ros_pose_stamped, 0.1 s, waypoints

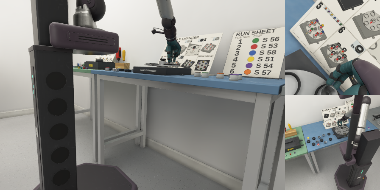R 575 10 899, 0 0 -100, 93 36 0, 35, tips 14 21 124, 24 70 125, 6 71 126, -10 43 56, -22 42 51. Base. Camera -217 -698 861, 62 77 -17, 78 -62 3
pose: {position: {x: 0.5753, y: 0.0103, z: 0.8986}, orientation: {x: -0.565, y: -0.825, z: 0.000, w: 0.002}}
gripper: {position: 0.0348}
thumb: {thumb_x: 0.0144, thumb_y: 0.0209, thumb_z: 0.1242}
index: {index_x: 0.0244, index_y: 0.0702, index_z: 0.1253}
middle: {middle_x: 0.0062, middle_y: 0.0713, middle_z: 0.1256}
ring: {ring_x: -0.0098, ring_y: 0.0433, ring_z: 0.0557}
little: {little_x: -0.0220, little_y: 0.0418, little_z: 0.0507}
base: {forward: 0.0000, left: 0.0000, turn_left: 0.000}

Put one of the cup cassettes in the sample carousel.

pose: {position: {x: 0.5706, y: 0.0205, z: 0.9136}, orientation: {x: -0.564, y: -0.826, z: 0.001, w: 0.001}}
gripper: {position: 0.0454}
thumb: {thumb_x: 0.0144, thumb_y: 0.0129, thumb_z: 0.1242}
index: {index_x: 0.0244, index_y: 0.0797, index_z: 0.1253}
middle: {middle_x: 0.0062, middle_y: 0.0803, middle_z: 0.1256}
ring: {ring_x: -0.0099, ring_y: 0.0424, ring_z: 0.0576}
little: {little_x: -0.0218, little_y: 0.0408, little_z: 0.0527}
base: {forward: 0.0001, left: -0.0003, turn_left: 0.000}
